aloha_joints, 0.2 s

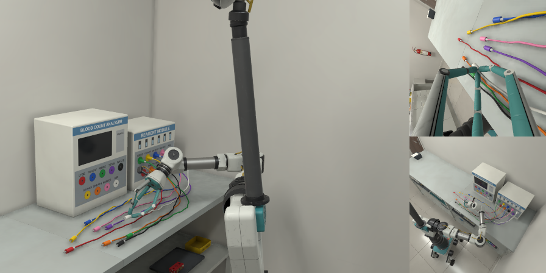R joints 87 95 -79 116 -49 51 -57, 504 -242 962, 37 70 -61, -28 -54 -79, 5, tips 0 -7 199, 8 5 200, -8 5 199. Torso joints 222. Base. Camera -3 1280 1660, 15 -96 -23, -98 -17 6
[1.518, 1.657, -1.387, 2.033, -0.854, 0.894, -0.986, 0.03, 0.000, -0.007, 0.199, 0.008, 0.005, 0.200, -0.008, 0.005, 0.199, 0.222, 0.000, 0.000, 0.000]

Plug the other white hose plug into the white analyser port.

[1.514, 1.775, -1.375, 2.102, -0.930, 0.780, -0.813, 0.00, 0.000, 0.003, 0.195, -0.006, -0.004, 0.194, 0.005, -0.003, 0.193, 0.222, 0.000, 0.000, 0.000]
